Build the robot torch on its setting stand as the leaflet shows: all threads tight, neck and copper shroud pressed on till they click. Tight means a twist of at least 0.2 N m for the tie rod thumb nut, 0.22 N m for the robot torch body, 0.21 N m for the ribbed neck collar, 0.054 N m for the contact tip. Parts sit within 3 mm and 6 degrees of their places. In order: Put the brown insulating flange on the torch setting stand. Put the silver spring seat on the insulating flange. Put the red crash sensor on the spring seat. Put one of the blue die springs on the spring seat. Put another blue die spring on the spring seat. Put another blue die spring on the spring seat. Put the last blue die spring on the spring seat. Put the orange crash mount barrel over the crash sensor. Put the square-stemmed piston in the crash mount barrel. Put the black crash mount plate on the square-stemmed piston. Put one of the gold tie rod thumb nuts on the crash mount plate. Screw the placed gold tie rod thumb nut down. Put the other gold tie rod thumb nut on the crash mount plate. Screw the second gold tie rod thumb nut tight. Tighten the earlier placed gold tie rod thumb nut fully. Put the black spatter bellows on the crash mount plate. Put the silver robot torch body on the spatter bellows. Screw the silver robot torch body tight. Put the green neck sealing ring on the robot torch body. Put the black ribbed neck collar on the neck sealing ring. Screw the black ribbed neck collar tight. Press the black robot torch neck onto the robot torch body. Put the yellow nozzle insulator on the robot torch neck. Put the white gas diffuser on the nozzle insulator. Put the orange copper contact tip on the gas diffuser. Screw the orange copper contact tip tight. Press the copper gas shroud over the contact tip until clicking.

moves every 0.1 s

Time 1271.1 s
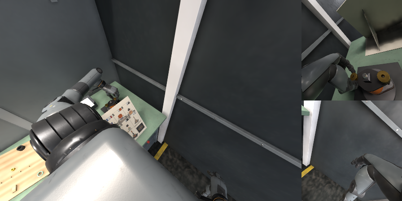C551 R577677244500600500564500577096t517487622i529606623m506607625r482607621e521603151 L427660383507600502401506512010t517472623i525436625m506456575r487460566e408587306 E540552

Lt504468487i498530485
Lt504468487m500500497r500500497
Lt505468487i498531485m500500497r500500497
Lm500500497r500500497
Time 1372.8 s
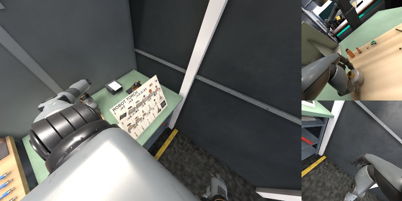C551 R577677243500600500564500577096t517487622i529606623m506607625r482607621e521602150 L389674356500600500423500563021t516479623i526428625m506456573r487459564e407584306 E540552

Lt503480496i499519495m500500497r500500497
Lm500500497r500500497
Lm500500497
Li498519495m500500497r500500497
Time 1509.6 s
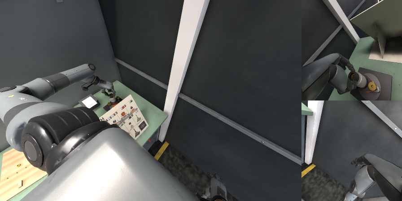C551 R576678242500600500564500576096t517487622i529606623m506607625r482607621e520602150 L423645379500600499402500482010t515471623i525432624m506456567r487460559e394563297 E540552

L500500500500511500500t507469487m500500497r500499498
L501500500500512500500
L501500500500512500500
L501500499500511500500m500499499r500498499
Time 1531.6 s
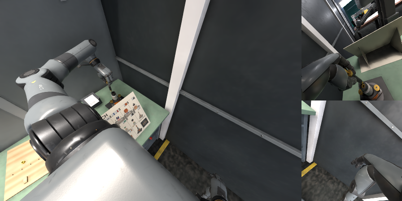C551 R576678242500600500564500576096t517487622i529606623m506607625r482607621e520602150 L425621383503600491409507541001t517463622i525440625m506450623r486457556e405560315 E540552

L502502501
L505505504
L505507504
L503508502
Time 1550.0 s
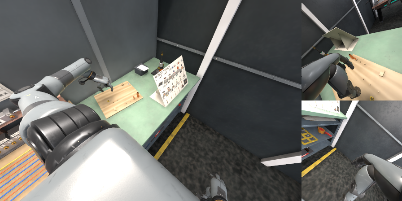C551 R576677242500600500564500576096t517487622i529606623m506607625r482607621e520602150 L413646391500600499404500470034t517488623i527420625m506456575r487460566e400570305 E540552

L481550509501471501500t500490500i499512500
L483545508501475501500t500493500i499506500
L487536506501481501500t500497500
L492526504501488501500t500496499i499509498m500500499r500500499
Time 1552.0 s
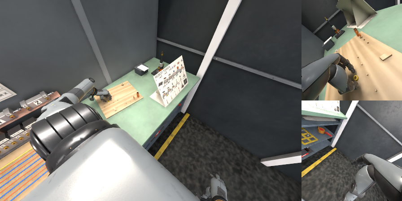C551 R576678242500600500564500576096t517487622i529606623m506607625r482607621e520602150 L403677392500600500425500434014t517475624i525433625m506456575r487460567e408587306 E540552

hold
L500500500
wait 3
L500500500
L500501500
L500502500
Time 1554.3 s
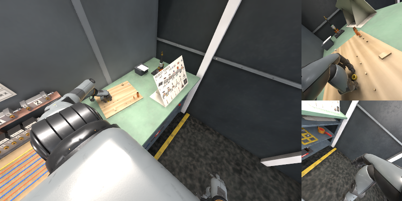C551 R576678242500600500564500576096t517487622i529606623m506607625r482607621e520602150 L403679392500600500425500434014t517475624i525432625m506456575r487460567e410588307 E540552

hold
Lt500494500i500505500
hold
Lt500494500i500505500
Lt500495500i500505500
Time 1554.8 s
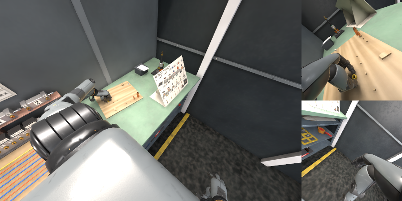C551 R576678242500600500564500576096t517487622i529606623m506607625r482607621e520602150 L403679392500600500425500434006t517469624i525437625m506456575r487460567e410588307 E540552

Lt500495500i500505500
Lt500495500i500505500
Lt500497499i500503499
Lt501495498i500505498m500500498r500500498
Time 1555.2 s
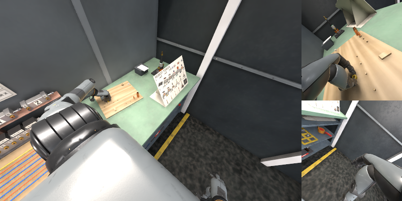C551 R576678242500600500564500576096t517487622i529606623m506607625r482607621e520602150 L403679392500600500425500434002t516467624i525440625m506456575r487460567e410588307 E540552

Lm500500497r500500497
Lt501493498i499506498m500500497r500500497
Lm500500497r500500497
hold
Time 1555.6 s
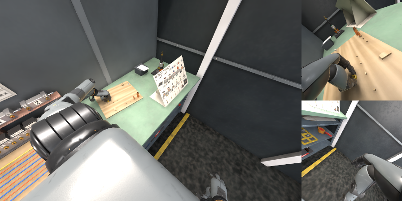C551 R576678242500600500564500576096t517487622i529606623m506607625r482607621e520602150 L403679392500600500425500434002t516466623i525440625m506456571r487460563e410588307 E540552

Lm500500497r500499498
L500498500
L500495500
L503486500501502501500
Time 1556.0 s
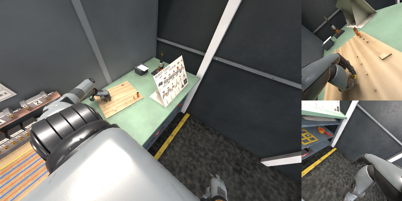C551 R576678242500600500564500576096t517487622i529606623m506607625r482607621e520602150 L403677392500600500425500434001t516466623i525440625m506456569r487459561e409587306 E540552

L509474499501507500500
L515462498500512500500
L520454498499517500500
L523450497499519500500
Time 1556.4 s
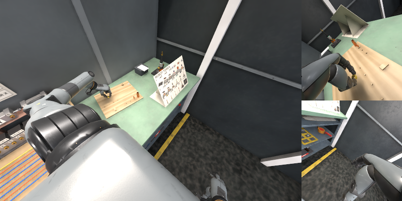C551 R576678242500600500564500576096t517487622i529606623m506607625r482607621e520602150 L410660391499600500413500451001t516466623i525440625m506456568r487459561e402579302 E540552

L524449497500520499500e489473501
L524449497500521499500
L525449498499521500500
L525449497499521500500
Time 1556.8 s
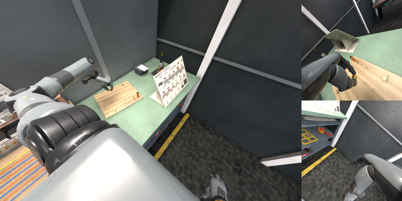C551 R576678242500600500564500576096t517487622i529606623m506607625r482607621e520602150 L421638390499600501402499480001t516466623i525440625m506456568r487459561e398569303 E540552

L525449497499521499500e501480511
L524450498499521499500e503478512
L522453498499519500500
L519461498499516500500t503494499m500500499r500500499
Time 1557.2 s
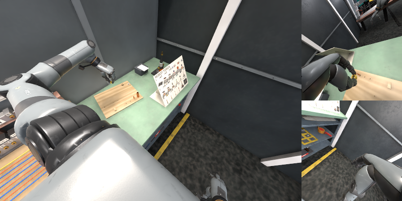C551 R576677242500600500564500576096t517487622i529606623m506607625r482607621e520602150 L430617389499600501400499509001t516466623i525440625m506456568r487459561e398559307 E540552

L514471499500512499500
L508483499500508499500
L503493499
L501498500
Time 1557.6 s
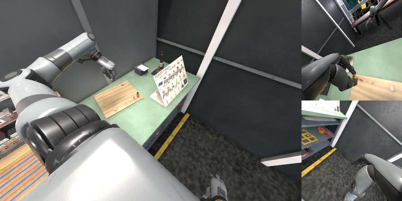C551 R576677242500600500564500576096t517487622i529606623m506607625r482607621e520602150 L433611388500600501402500519002t517466624i525440625m506456568r487459561e400557309 E540552

hold
hold
B502500500
B507500500
B513500500
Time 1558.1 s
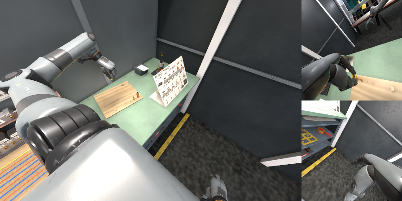C551 R577677243500600500564500576096t517487622i529606623m506607625r482607621e521602151 L434611388500600501402500519002t517466624i525440625m506456568r487459561e400557310 E540552

B521500500
B528500500
B535500500
B541500500
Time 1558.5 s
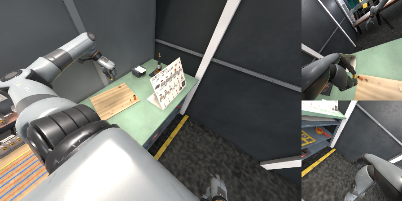C551 R577677242500600500564500576096t517487622i529606623m506607625r482607621e521602150 L434611388500600501402500519002t517466624i525440625m506456568r487459561e400557310 E540552

B547500500
B552500500
B556500500
B561500499
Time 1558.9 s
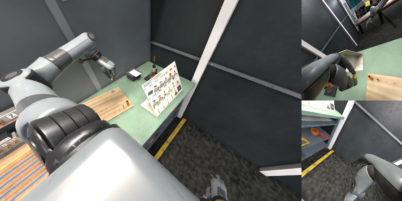C551 R576677242500600500564500576096t517487622i529606623m506607625r482607621e521602150 L434611388500600501402500519002t517466624i525440625m506456568r487459561e400557310 E540552

B565500499
B568500500
B570500500
Lt500494498 B571500500
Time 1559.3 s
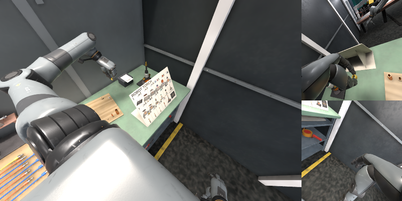C551 R576677242500600500564500576096t517487622i529606623m506607625r482607621e520602150 L433611388500600501402500519002t517466624i525440625m506456568r487459561e400557309 E540552

B571500500
B571500500
B570500500
B569500500
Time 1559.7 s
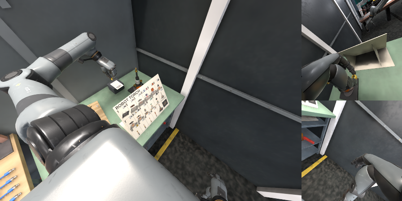C551 R576677242500600500564500576096t517487622i529606623m506607625r482607621e520602150 L433611388500600501402500519001t516466623i525440625m506456568r487459561e400557309 E540552

B566500500
B563500500
B559500500
B555500500
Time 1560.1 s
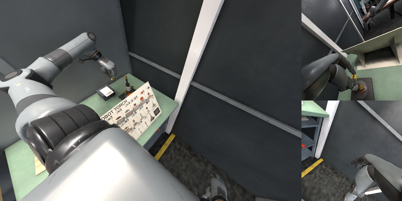C551 R576677242500600500564500576096t517487622i529606623m506607625r482607621e520602150 L433611388500600500402500519001t516466623i525440625m506456568r487459561e399557309 E540552

Lt502494499 B550500500
B544500500
B539500500
B532500500
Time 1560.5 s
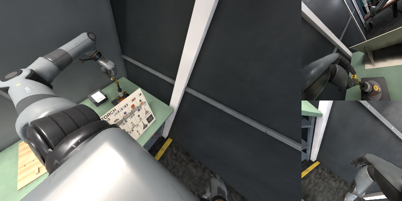C551 R576677242500600500564500576096t517487622i529606623m506607625r482607621e520602150 L433611388500600500402500519001t516466624i525440625m506456568r487459561e399557309 E540552

B526500500
B518500500
B511500500
hold
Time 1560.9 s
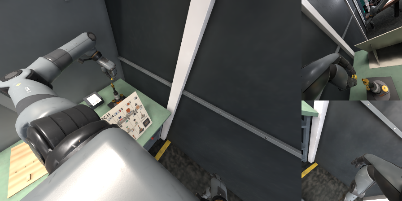C551 R576678242500600500564501576096t517487622i529606623m506607625r482607621e520602149 L433611388500600500402500519001t516466624i525440625m506456568r487459561e399557309 E540552

hold
hold
hold
hold
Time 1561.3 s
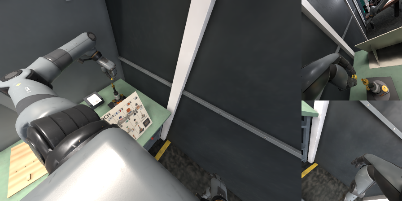C551 R577677242500600500564500576096t517487622i529606623m506607625r482607621e521602150 L434611388500600501402500519001t516466624i525440625m506456568r487459561e400557310 E540552

L500501500
L496503496
L493505492499499500500
L494508493
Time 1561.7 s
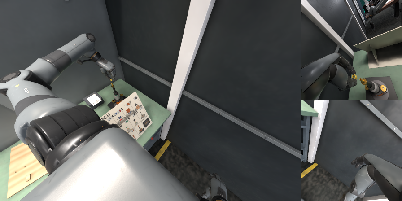C551 R576677242500600500564500576096t517487622i529606623m506607625r482607621e520602150 L432612386500600500402500518001t516466624i525440625m506456568r487459561e399558308 E540552

L496509496
L499506499
hold
Lt503494498i499507498
